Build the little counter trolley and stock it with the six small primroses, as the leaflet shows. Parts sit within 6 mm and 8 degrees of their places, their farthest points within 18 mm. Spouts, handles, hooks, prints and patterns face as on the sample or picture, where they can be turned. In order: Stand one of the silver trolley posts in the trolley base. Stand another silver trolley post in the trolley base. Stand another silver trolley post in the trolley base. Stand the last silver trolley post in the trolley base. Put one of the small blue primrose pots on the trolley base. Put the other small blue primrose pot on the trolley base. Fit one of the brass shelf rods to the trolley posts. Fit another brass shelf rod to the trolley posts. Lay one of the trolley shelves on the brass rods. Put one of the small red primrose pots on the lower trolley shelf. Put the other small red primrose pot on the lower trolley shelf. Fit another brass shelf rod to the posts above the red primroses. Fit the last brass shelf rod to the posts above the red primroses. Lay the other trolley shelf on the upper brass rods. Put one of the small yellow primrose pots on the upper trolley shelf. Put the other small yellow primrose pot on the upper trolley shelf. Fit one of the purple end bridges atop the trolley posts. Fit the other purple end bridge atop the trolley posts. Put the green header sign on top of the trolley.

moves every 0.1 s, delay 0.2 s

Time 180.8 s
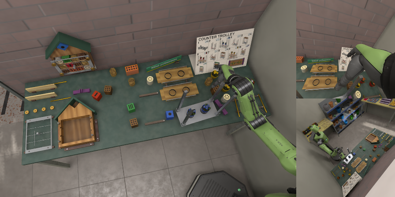C567 R597737388470593522525485596071t515487623i515605624m506543574r490541566e646753328

B527499433
B525499438
B522499445
R500499499 B518500454
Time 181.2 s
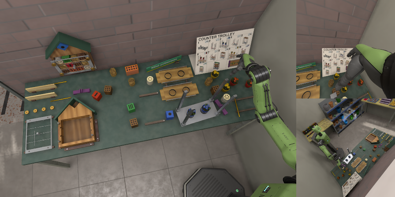C567 R623737403475593528543485589071t515487623i515605624m506543574r490541566e659753333

B513500466
R499499499 B508500478
B503500489
R499499498
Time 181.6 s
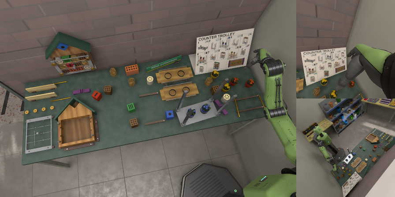C567 R646737411479593531555485582071t515487623i515605624m506543574r490541566e670753337

hold
hold
hold
hold
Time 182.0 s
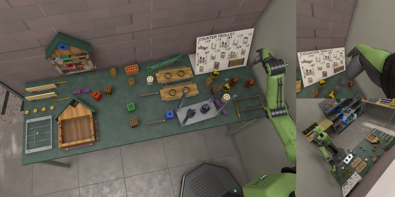C567 R646736410479593531556485582071t515487623i515605624m506543574r490541566e671753337

hold
hold
hold
R501504500499501500500t500508501i500492501
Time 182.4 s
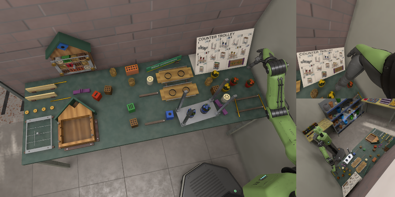C567 R647736410479593531556485581071t515487623i515605624m506543574r490541566e671753337

R502511501498502501500t500512501i500488501
R506521501497505501500t500513501i500488501
R510529501495507502500t500511497i500493498
R513535501494509502500t500511491i500492489
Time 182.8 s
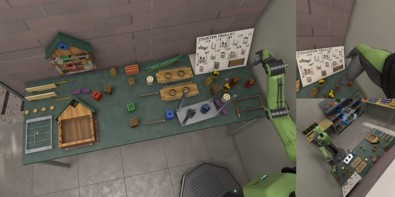C567 R648740410479593530558487580056t515497624i515593627m506543574r490541566e671754336

R516539500494510501500t500513483i500489483
R517540499494510500500i501490485
R517539497494510500500t501511491i502491492
R518538496494510500500t501510497i501490498
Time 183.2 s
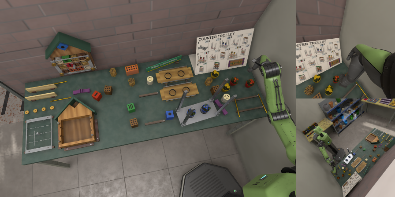C567 R655757410481595524570496571031t516515609i516578610m506543574r490541566e677760331

R520538496494510499500t501511499i501489499
R521537495495509499500t501509500i501495500
R521537493495509499500t501505500i501498500
R521536491495509499500t499495499i500498499m500500499
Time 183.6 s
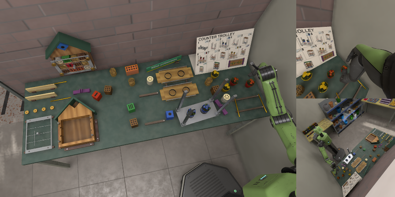C567 R663774408485597518579501561013t517527607i517567608m506543574r490541566e682764327

R522535491495509498500t500496500i500497500m500500501
R523535490496509498500t500501500m500500501
R524534489496509498500t501503500m500500501
R525533488496509497500t500503500
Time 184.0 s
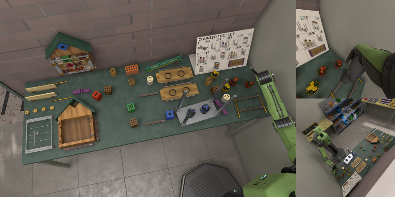C567 R673790404489599513587503549013t517526607i518565608m506543574r490541566e687768322

R526533487496509497500t500501499i500497499m500500499
R526532485496508496500t500502500i500499500m500501500
R526530485497508496500t500501499i500498499
R527529484497508496500t500501500i500501500
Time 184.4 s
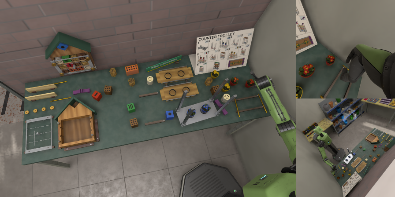C567 R684804398495600508593502537009t517529606i518563608m506543574r490541566e692771317

R527528483497508496500
R528527482497508496500
R528525482497507496500
R525522483497506496500m500499500
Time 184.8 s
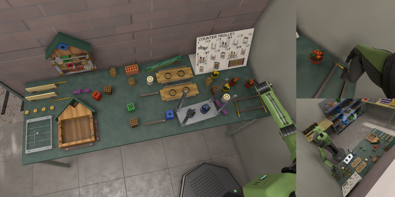C567 R694815392501600505596498527009t517530606i518564608m506544574r490541566e696772313

R521518485498505496500
R515512489498504497500
R509506494
R504503497
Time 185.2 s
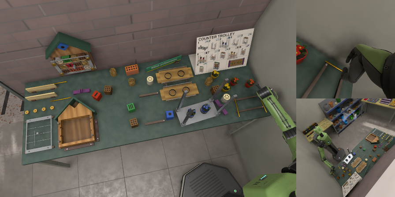C567 R705824384507600500598493519009t517530606i518564608m506543574r490541566e700773308

hold
hold
hold
hold
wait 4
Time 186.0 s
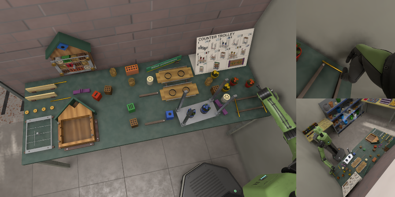C567 R706825383507600500598493518009t517530606i518564608m506543574r490541566e701773308

R499499500
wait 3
R501504499
R502510497
R504519496501500501500
